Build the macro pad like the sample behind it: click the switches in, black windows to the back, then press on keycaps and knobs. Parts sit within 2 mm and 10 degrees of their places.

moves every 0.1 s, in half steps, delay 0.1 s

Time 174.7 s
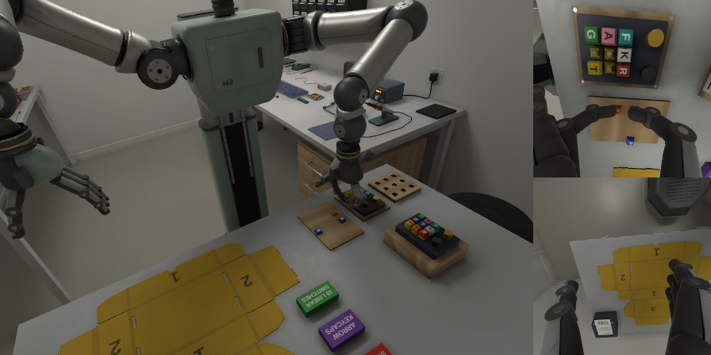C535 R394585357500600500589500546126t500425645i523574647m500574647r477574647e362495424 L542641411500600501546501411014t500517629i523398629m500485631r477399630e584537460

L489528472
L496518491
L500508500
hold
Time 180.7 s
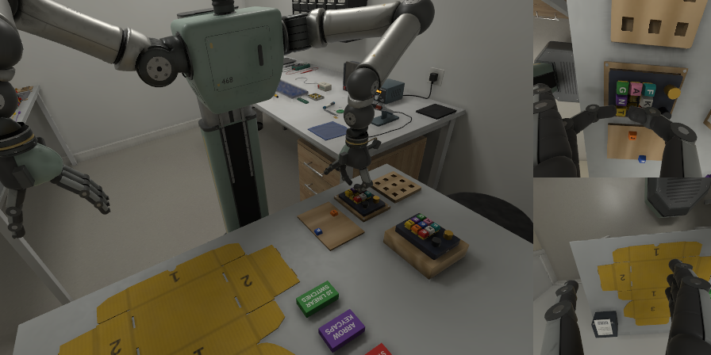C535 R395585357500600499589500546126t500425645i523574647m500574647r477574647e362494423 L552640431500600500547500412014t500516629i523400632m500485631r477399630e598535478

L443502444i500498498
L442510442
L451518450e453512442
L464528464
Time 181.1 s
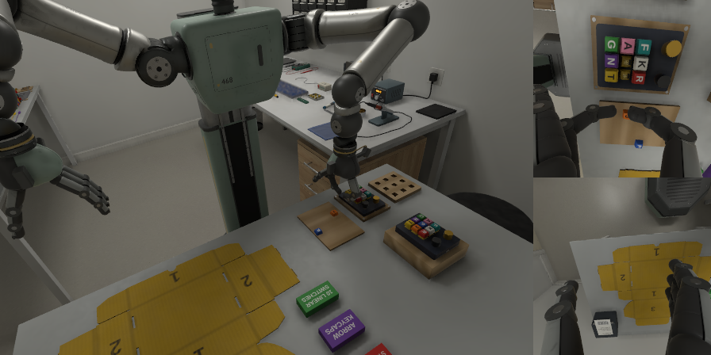C535 R394585357500600500589500546126t500425645i523574647m500574647r477574647e362494423 L540641418500600500547500412014t500516629i523399631m500485631r477398629e586537462

L481528480
L492520492
L498508500
L501502504
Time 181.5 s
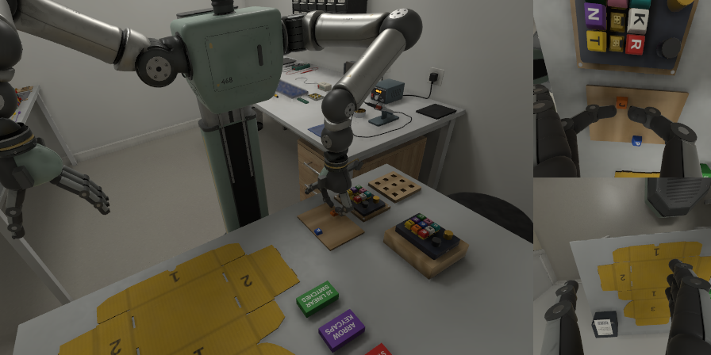C535 R395585357500600500589500546126t500425645i523574647m500574647r477574647e362494423 L536646413500600500547500412014t500516629i523399631m500485631r477398629e583539458

hold
hold
hold
L500506502
L502512501
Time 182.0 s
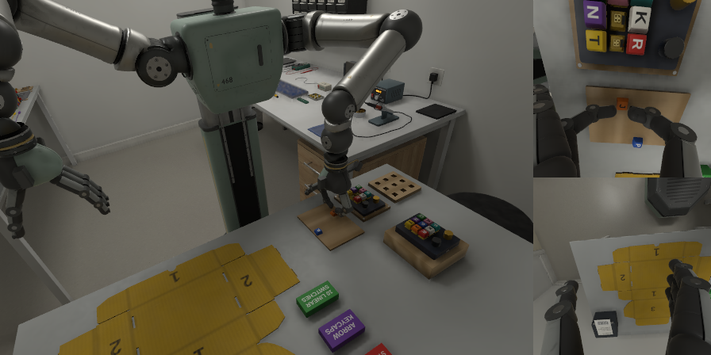C535 R394585357500600500589500546126t500425645i523574647m500574647r477574647e362494423 L536646414500600500547500412014t500516629i523399631m500485631r477398629e583540459

L503510503500502500500
hold
hold
hold
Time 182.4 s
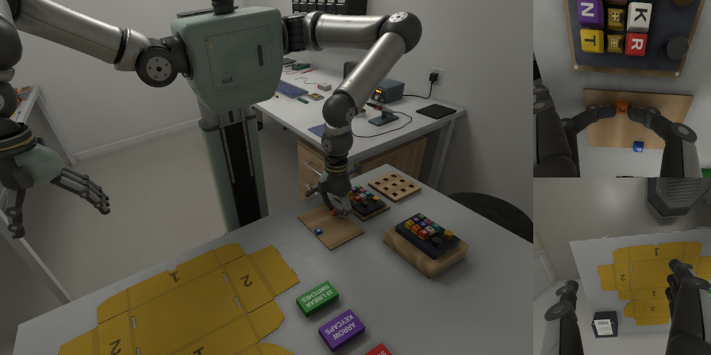C535 R395585357500600500589500546126t500425645i523574647m500574647r477574647e362494423 L536648414500600500546500411014t500516629i523399631m500485631r477398629e583541458

Lt500497500i500498498m500504500
Lt500495500m500505500
Lm500505500
Lt500501500m500501500
Lt500499498i500499499m500505497r500501501
Lt500496497i500502501m500509495r500505504
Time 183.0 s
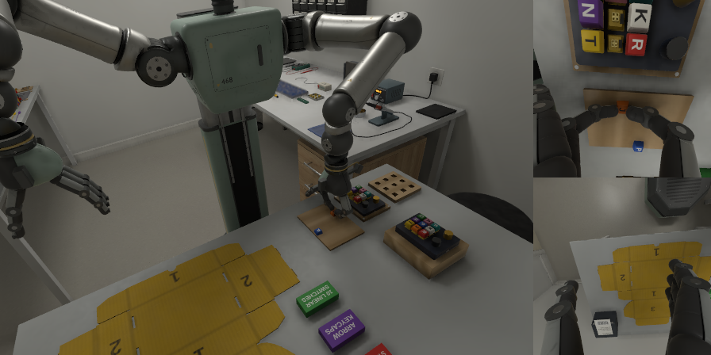C535 R395585357500600500589500546126t500425645i523574647m500574647r477574647e362494423 L536648414500600500546500411009t500515629i523400632m500488631r477398629e583541458

L500500502t500494496i500505504m500510494r500506505
Li500506505r500506505
L500496502i500504503m500511494r500506505
L500490502t500493497i500503502r500507505
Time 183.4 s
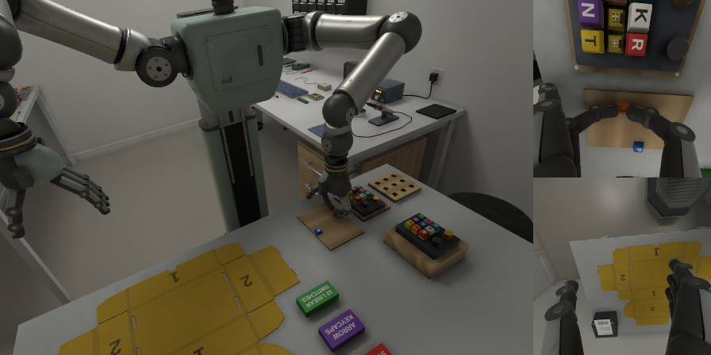C535 R395585357500600500589500546126t500425645i523574647m500574647r477574647e362494423 L536648414500600500546500411009t500515629i523407638m500488631r477404634e583541458

L508472508i500503502r500507504
L524452521t500493496i500503502r500507504
L542450537i500503502r500507504
L560464551r500507504
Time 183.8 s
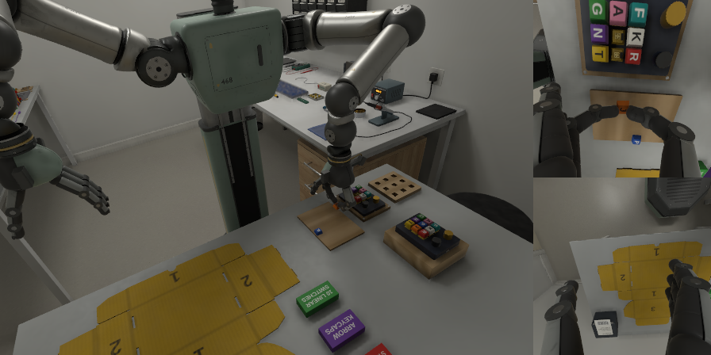C535 R394585357500600500589500546126t500425645i523574647m500574647r477574647e362494423 L539641416500600500546500411009t500515630i523411640m500488631r477412640e586537461

L562484551500498500500r500507504e541484556
L551500541r500507503
L532512527
L514516513
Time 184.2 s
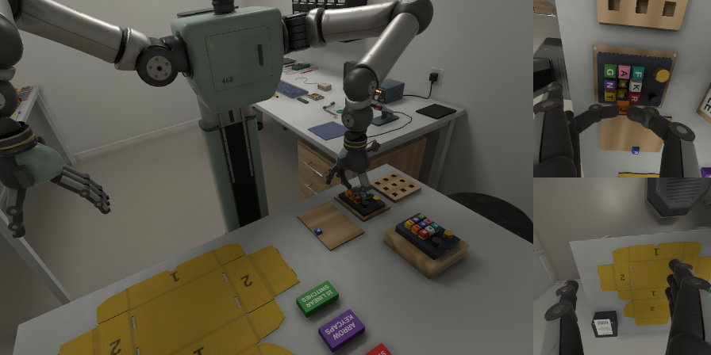C535 R395585357500600499589500546126t500425645i523574647m500574647r477574647e362494423 L551639425500600500547500412009t500515630i523412641m500488631r477421644e595534473

L503512503
L500508502
L500504502
hold
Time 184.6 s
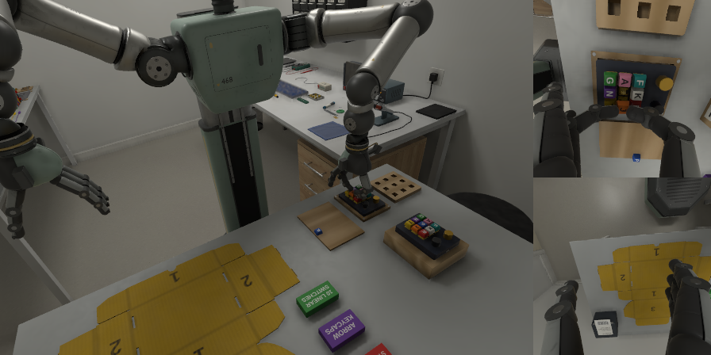C535 R394585357500600500589500546126t500425645i523574647m500574647r477574647e362494423 L552642426500600500547500412009t500515630i523412641m500488631r477423645e596535474

hold
hold
L499502502
L500504502
L501504504
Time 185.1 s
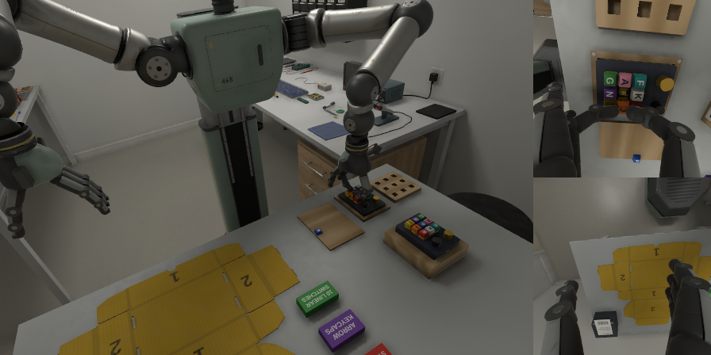C535 R395585357500600500589500546126t500425645i523574647m500574647r477574647e362494423 L552642426500600500547500412009t500515630i523412641m500488631r477423645e596536474

L501504504
hold
hold
Lt500495497m500508496
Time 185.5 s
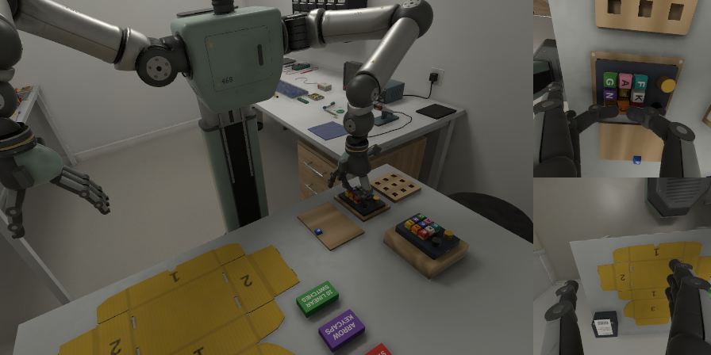C535 R395585357500600500589500546126t500425645i523574647m500574647r477574647e362494423 L552643426500600500547500412009t500515629i523412641m500488631r477423645e596536474

Lt500498499m500503499
Lt500501500m500499500
hold
Lt500502500
L500500502m500498500
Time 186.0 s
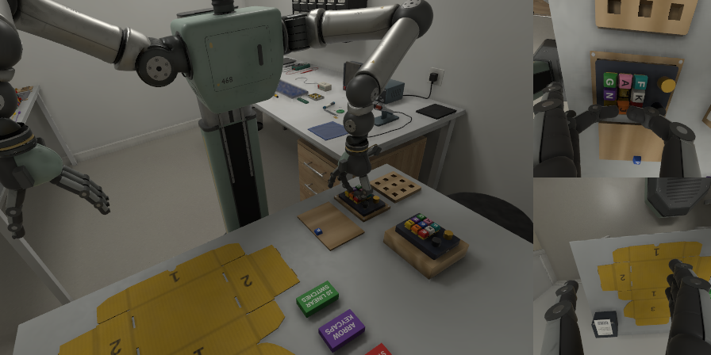C535 R395585357500600500589500546126t500425645i523574647m500574647r477574647e362494423 L552643426500600500547500412009t500515629i523412641m500488631r477423645e596536474

L500498502t500503500i500498499m500497500r500497499
L500492502
L498484500
L492484494500502500500t500499500i500494496r500489494
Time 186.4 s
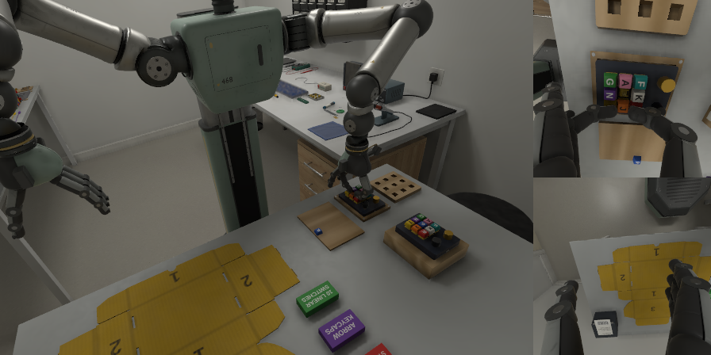C535 R395585357500600500589500546126t500425645i523574647m500574647r477574647e362494423 L552642426500600500547500412014t500518629i523411640m500485631r477420644e596535474

L482486484i500491493r500486492
L468490469500502500500r500487492
L456494455i500493494r500489492
L443498444500502500500i500493494r500491493
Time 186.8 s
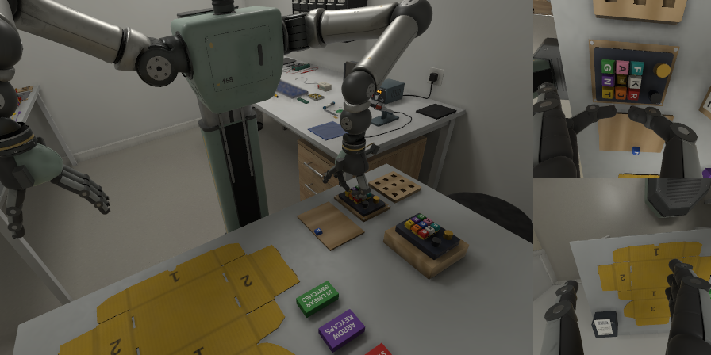C535 R395585357500600499589500546126t500425645i523574647m500574647r477574647e362494423 L548639422500600500546500411014t500517629i523405636m500485631r477408637e593535470

L437500437500504500500i500493494r500493494e442502434
L432504434i500493494e434504432
L435506438498502500500i500496496r500497498e431508439
L440510443498504500500
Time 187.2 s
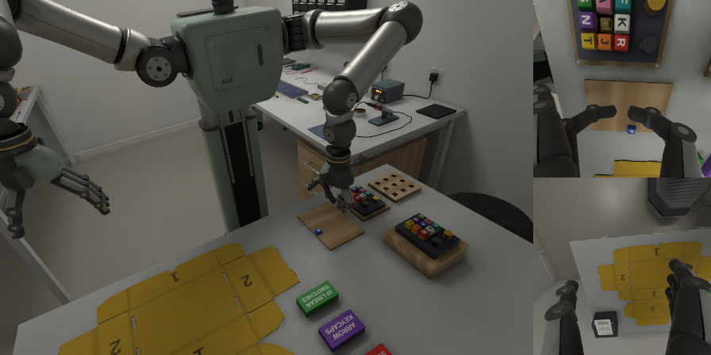C535 R394585357500600500589500546126t500425645i523574647m500574647r477574647e362494423 L535640409500600501544500410014t500516629i523400631m500485631r477399630e580536456

L451514450i500499499
L464520464
L476522479
L487520491
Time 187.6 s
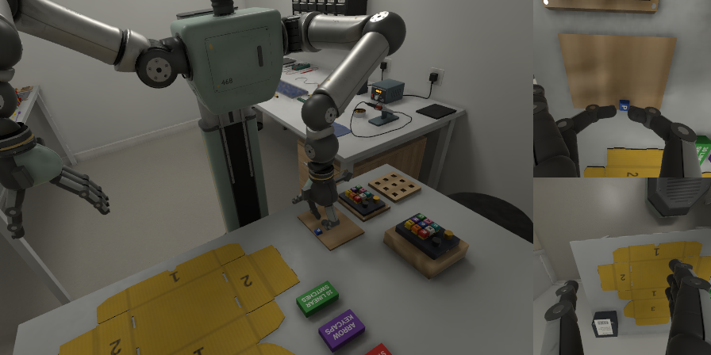C535 R394585357500600499589500546126t500425645i523574647m500574647r477574647e362495423 L524643398500600500542500409014t500516629i523397629m500485631r477397629e568539447

L498512499
hold
hold
L501500504
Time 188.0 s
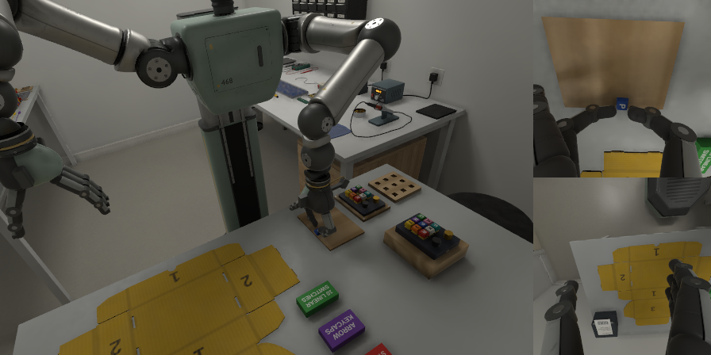C535 R395585357500600500589500546126t500425645i523574647m500574647r477574647e362495423 L522646396500600500542500409014t500516629i523397629m500485631r477397629e566541446

hold
L500500502500502500500
L500498502
L500502502
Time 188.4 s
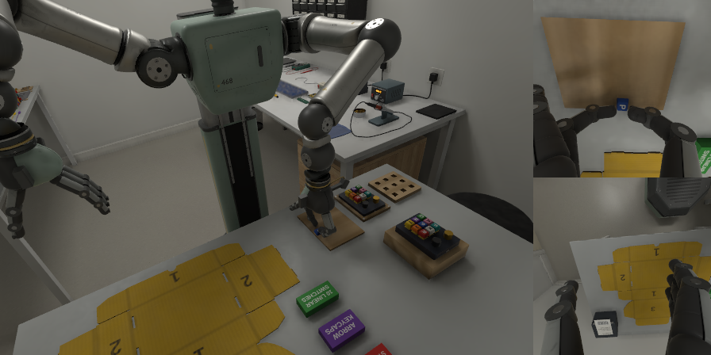C535 R395585357500600500589500546126t500425645i523574647m500574647r477574647e362495423 L522647396500600500542500409014t500516629i523397629m500485631r477397629e566541446

L500508502
L500510502
hold
hold
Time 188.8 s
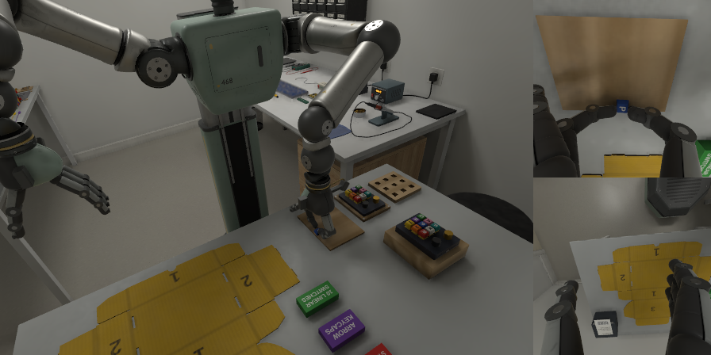C535 R395585357500600500589500546126t500425645i523574647m500574647r477574647e362495423 L522648396500600500542500409014t500516629i523397629m500485631r477397629e565542445

hold
Lt500497500m500503500
Lt500495500m500505500
Lm500505500
Lt500498500m500502500
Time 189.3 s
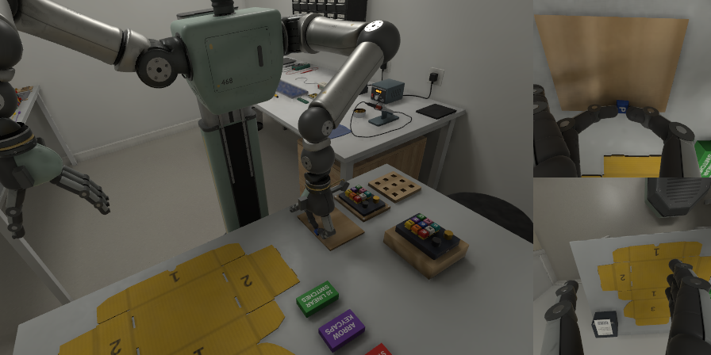C535 R395585357500600500589500546126t500425645i523574647m500574647r477574647e362495423 L522648396500600500542500409009t500514629i523397629m500487631r477397629e565542445

L501500504t500499498i500501501m500504497r500501501
Lt500496497i500505504m500508495r500504503
Lt500494495i500506505m500511493r500507506
Lt500494496i500506505m500510494r500506505
L502496501i500506505m500511494r500506505
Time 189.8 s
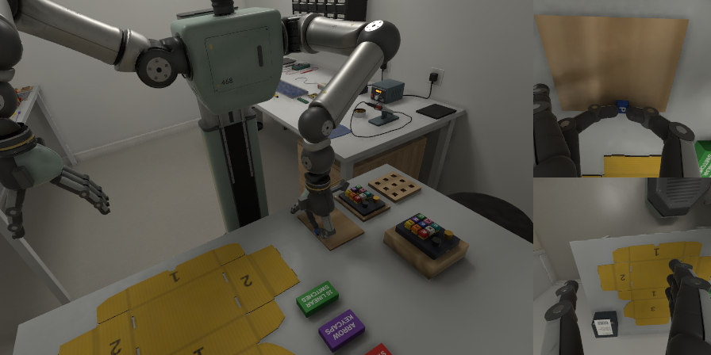C535 R395585357500600500589500546126t500425645i523574647m500574647r477574647e362495423 L522648396500600500542500409009t500514629i523403634m500488631r477403634e565542445

L500490502i500506505r500506505
L506478507t500493496i500507505r500507505
L515468517
L529466532
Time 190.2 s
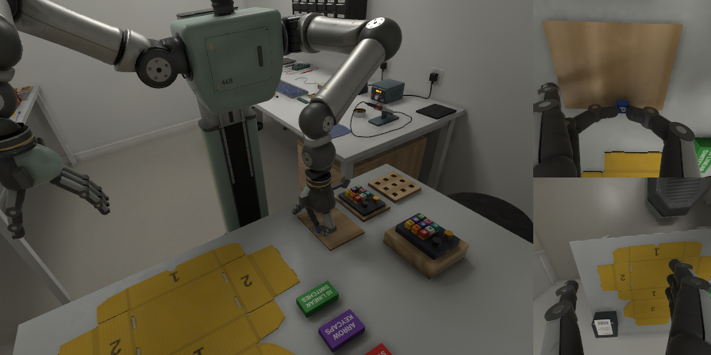C535 R394585357500600500589500546126t500425645i523574647m500574647r477574647e362495423 L523644397500600500542500409009t500514629i523410639m500488631r477412641e568540447

L547468546500498500500i500503502
L560476559500496502500i500504502
L570482567500496500500
L574488572500496500500e568482566
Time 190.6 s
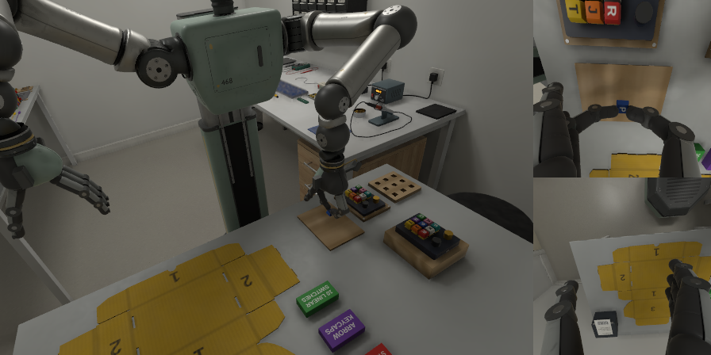C535 R395585357500600500589500546126t500425645i523574647m500574647r477574647e362495423 L534640407500600500543500410009t500514629i523414642m500488631r477414642e578536454

L575492576i500503502
L571496571500498500500i500504502
L565500564502496500500
L552502551
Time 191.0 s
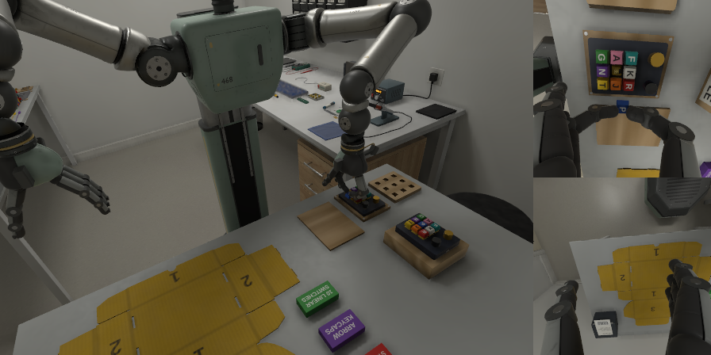C535 R395585357500600500589500546126t500425645i523574647m500574647r477574647e362494423 L549638422500600499545500411009t500514629i523418644m500488631r477414642e592534469

L536506536
L520510522i500502501
L508512508500498500500
L503512503
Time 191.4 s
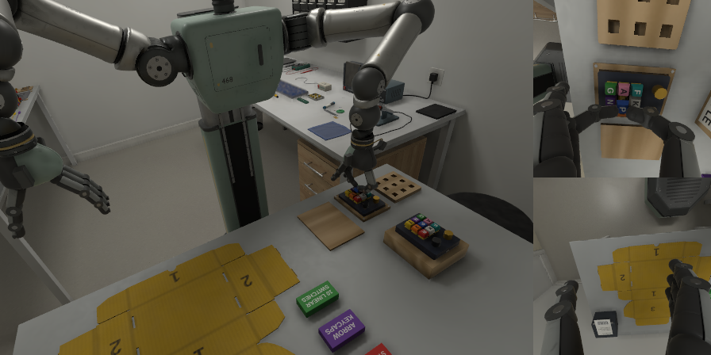C535 R395585357500600500589500546126t500425645i523574647m500574647r477574647e362494423 L556640428500600500547500412009t500514629i523420645m500488631r477414642e598535478

L500508502
L499504502
hold
hold
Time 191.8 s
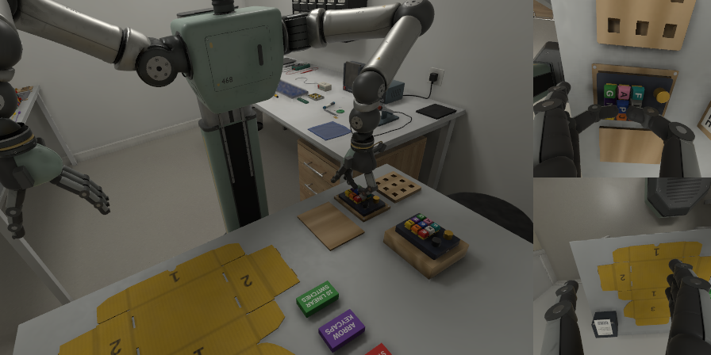C535 R395585357500600500589500546126t500425645i523574647m500574647r477574647e362494423 L556642428500600500547500412009t500514629i523421645m500488631r477414642e598536478

hold
L502502501500502500500
L502504501
L503504503
L501502504
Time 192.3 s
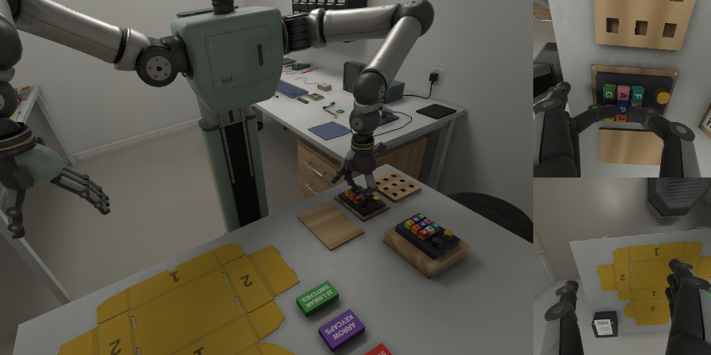C535 R395585357500600500589500546126t500425645i523574647m500574647r477574647e362494423 L556642428500600500546500411009t500514629i523421645m500488631r477414642e598536478

hold
L500500502
hold
hold
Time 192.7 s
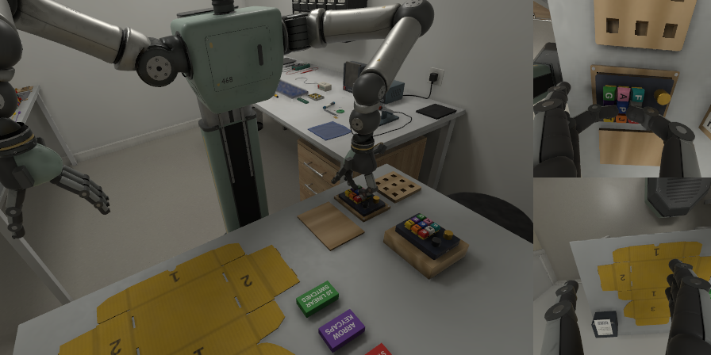C535 R395585357500600500589500546126t500425645i523574647m500574647r477574647e362494423 L556643428500600500546500411009t500514629i523421645m500488631r477414642e598536478

L499498502
hold
hold
L500500502
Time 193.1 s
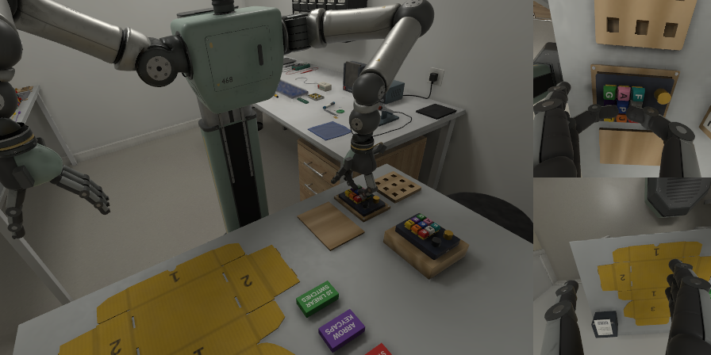C535 R395585357500600500589500546126t500425645i523574647m500574647r477574647e362494423 L556643428500600500546500411009t500514629i523421645m500488631r477414642e598536478

hold
L500500502
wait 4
L500502502
hold
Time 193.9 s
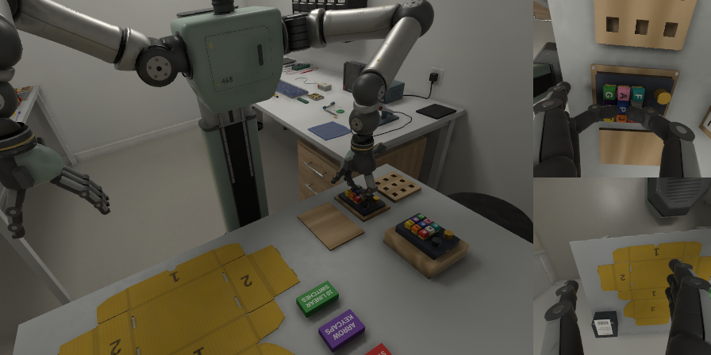C535 R395585357500600500589500546126t500425645i523574647m500574647r477574647e362494423 L556643428500600500546500411009t500514629i523421645m500488631r477414642e598536478

hold
Lt500495497m500508496r500498499
Lt500498499m500503499r500499500
Lt500501500m500499500
hold
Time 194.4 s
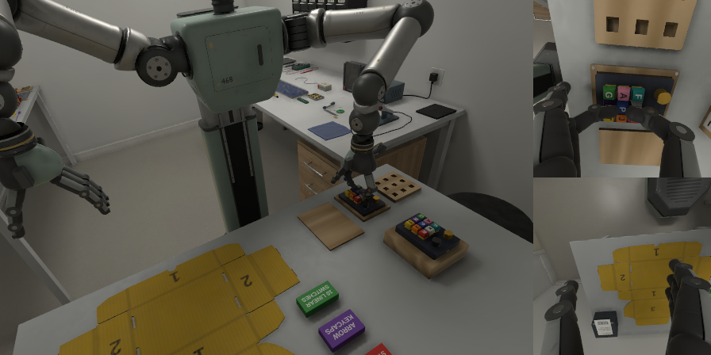C535 R395585357500600500589500546126t500425645i523574647m500574647r477574647e362494423 L556643428500600500546500411009t500514629i523421645m500488631r477413641e598537478

Lt500502500
Lm500498500
L501500504i500498499r500498499
L501494504t500502501m500498501
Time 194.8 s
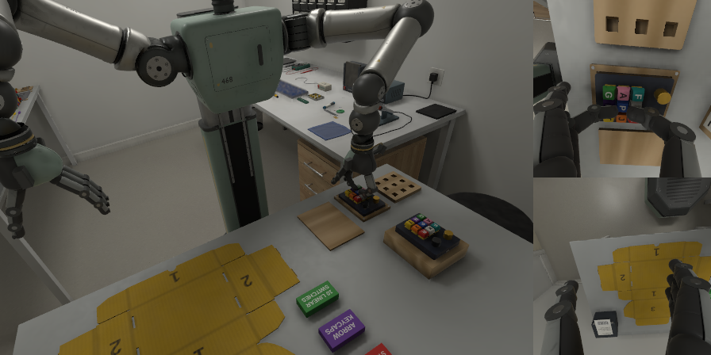C535 R395585357500600500589500546126t500425645i523574647m500574647r477574647e362494423 L556643428500600500546500411011t500515629i523421645m500487630r477414642e598537478

L500488502m500498501
L500476502i500492496m500499500r500494496
L501468506i500487492r500490493e499478504
L504468516t500499500i500484489r500490493
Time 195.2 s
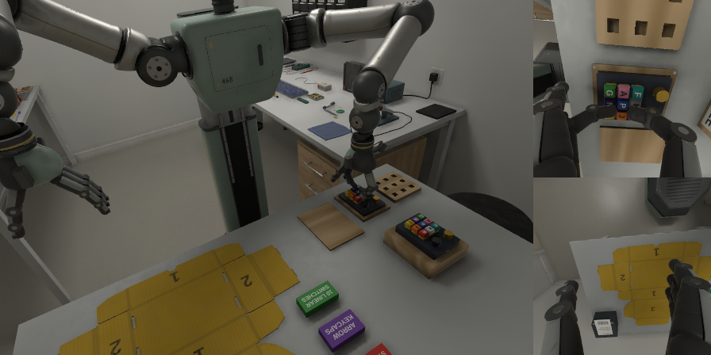C535 R395585357500600500589500546126t500425645i523574647m500574647r477574647e362494423 L556639428500600500546500411014t500517629i523415642m500485631r477410639e598534479

L508474525i500487490r500492493
L510484531i500491493m500501500r500495496
L510492531i500494495r500495495
L507498519
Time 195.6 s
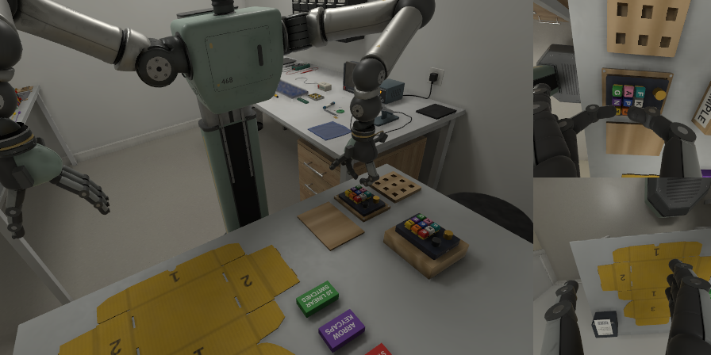C535 R395585357500600500589500546126t500425645i523574647m500574647r477574647e362494423 L558635433500600500546500411013t500516629i523400631m500485630r477400632e601532484

L504500507500498500500
Lr500496496
Lr500496496
Lr500497497
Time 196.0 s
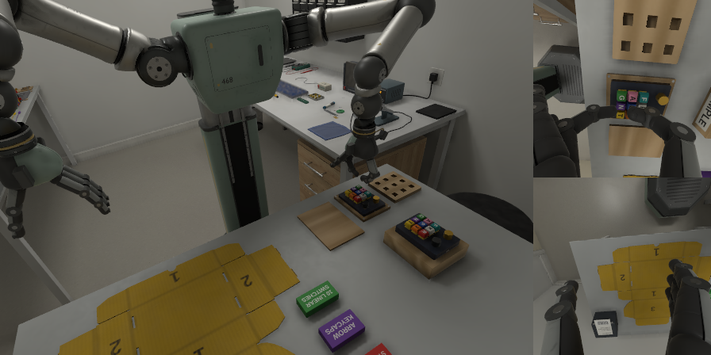C535 R395585357500600500589500546126t500425645i523574647m500574647r477574647e362494423 L558635434500600500547500412012t500516629i523398629m500486630r477402633e601532485

Lt500492504i500511509m500502505r500507506
Lt500475509i500541524m500503516r500533519
Lt500459506i500569526m500500522r500565523
Lt500451495i500576517m500505517r500571515
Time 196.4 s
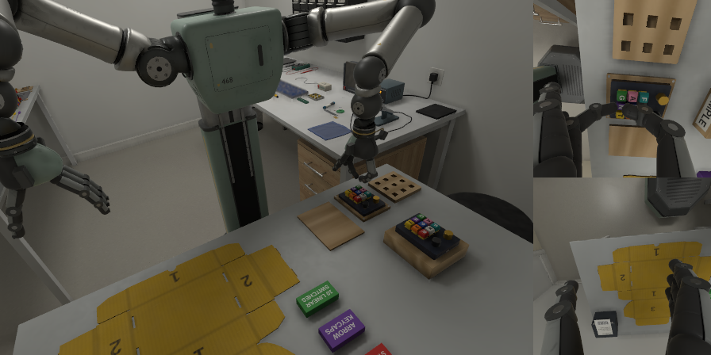C535 R395585357500600500589500546126t500425645i523574647m500574647r477574647e362494423 L558635434500600500547500412000t500504638i523420646m500486643r477421646e601532485

Lt500463490i500552505r500548506
Li500527499m500513501r500525500
Lt500484489i500512498m500511500r500513498
Lt500491493i500510496m500520496r500513495
